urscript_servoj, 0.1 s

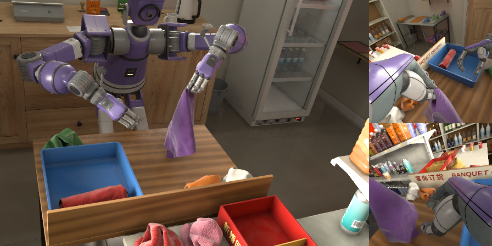R joints 103 64 -64 102 111 -43 35, 561 -137 202, -14 79 -59, 99 17 0, 35, tips 15 22 124, 21 72 125, 4 72 126, -13 72 122. L joints 144 37 -86 79 115 -69 16, 580 58 323, -20 -28 -94, -82 58 0, 0, tips 14 -40 125, 22 -51 126, 4 -48 126, -13 -47 121. Torso joints 337. Base. Camera 1686 -533 927, -75 40 -52, 38 91 16
servoj([1.7945, 1.1098, -1.1085, 1.7772, 1.9331, -0.7560, 0.6073]) # right
rq_move(162) # right
set_thumb([0.015, 0.022, 0.124]) # right
set_index([0.021, 0.072, 0.125]) # right
set_middle([0.004, 0.072, 0.126]) # right
set_ring([-0.013, 0.072, 0.122]) # right
servoj([2.5092, 0.6400, -1.5041, 1.3727, 2.0004, -1.2043, 0.2849]) # left
rq_move(255) # left
set_thumb([0.014, -0.040, 0.125]) # left
set_index([0.022, -0.051, 0.126]) # left
set_middle([0.004, -0.048, 0.126]) # left
set_ring([-0.013, -0.047, 0.121]) # left
set_torso([0.337])
set_base([0.000, 0.000, 0.0000])

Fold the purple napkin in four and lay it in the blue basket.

servoj([1.7741, 1.1245, -1.0922, 1.7676, 1.9724, -0.7612, 0.5718]) # right
rq_move(161) # right
set_index([0.021, 0.073, 0.125]) # right
set_middle([0.004, 0.072, 0.125]) # right
set_ring([-0.012, 0.072, 0.121]) # right
servoj([2.5091, 0.6400, -1.5041, 1.3718, 2.0005, -1.2049, 0.2841]) # left
set_thumb([0.017, -0.061, 0.117]) # left
set_index([0.020, -0.038, 0.120]) # left
set_middle([0.004, -0.043, 0.123]) # left
